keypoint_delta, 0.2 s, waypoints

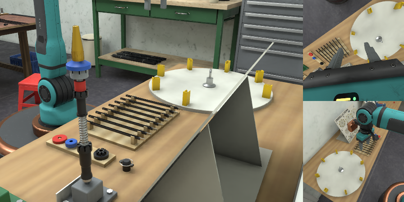R 16 115 1057, 0 100 0, 74 0 67, 59. Camera 403, 1 39 92, 100 -2 0

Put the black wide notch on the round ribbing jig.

R487521450502500514496500485
